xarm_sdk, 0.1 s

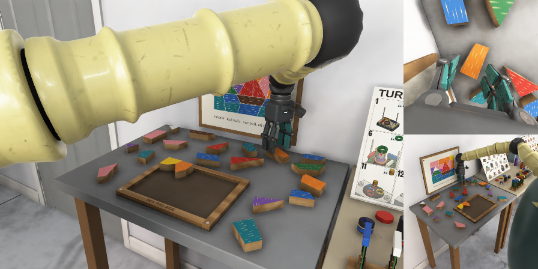R 918 -368 46, 0 0 -100, -87 49 0, 59. Base. Camera 0 -597 455, 81 45 -38, 48 -87 -1
arm.set_servo_cartesian([918.3, -367.5, 46.4, 180.0, -0.2, -119.1])
arm.set_gripper_position(447)
base.move(0.0, 0.0, 0.0)

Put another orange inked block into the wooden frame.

arm.set_servo_cartesian([917.9, -367.3, 36.8, 180.2, -0.2, -119.1])
base.move(0.1, 0.0, 0.0)
